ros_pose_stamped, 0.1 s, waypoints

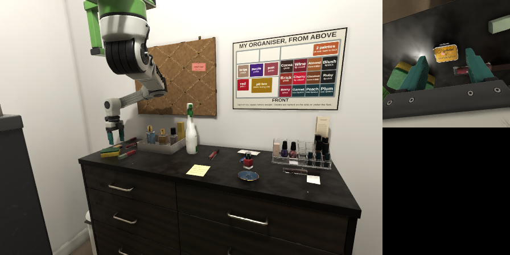R 643 451 48, 0 0 -100, 100 -7 0, 68. Base. Camera -176 -464 361, 88 43 -22, 43 -90 -5
pose: {position: {x: 0.6432, y: 0.4512, z: 0.0483}, orientation: {x: -0.732, y: -0.682, z: 0.002, w: 0.001}}
gripper: {position: 0.0684}
base: {forward: 0.0000, left: 0.0000, turn_left: 0.000}

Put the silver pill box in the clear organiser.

pose: {position: {x: 0.6425, y: 0.4517, z: 0.0155}, orientation: {x: -0.733, y: -0.681, z: 0.002, w: 0.000}}
gripper: {position: 0.0614}
base: {forward: 0.0004, left: 0.0001, turn_left: 0.000}
